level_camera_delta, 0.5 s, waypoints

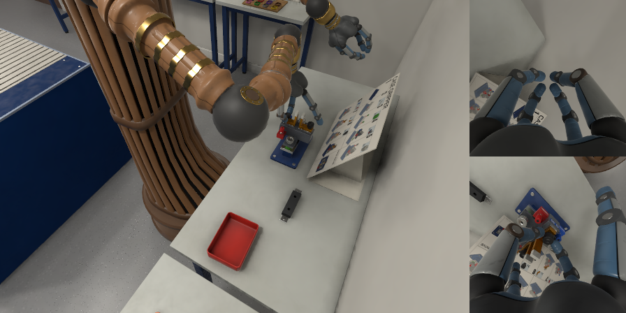R 195 686 756, 13 99 -8, 49 0 87, 25, tips 0 -22 179, 120 0 176, 1 22 179, -121 0 175. L 531 607 1054, 79 60 -8, 32 -29 90, 19, tips 0 19 179, 20 0 179, 0 -19 179, -19 0 179. Base. Camera 845, 0 78 63, 100 0 0

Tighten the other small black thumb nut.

R500499500501409500504t500499500i522500485m499502500r477500484 L500500500t500501500i500501500m500500500r500500500 B500500500
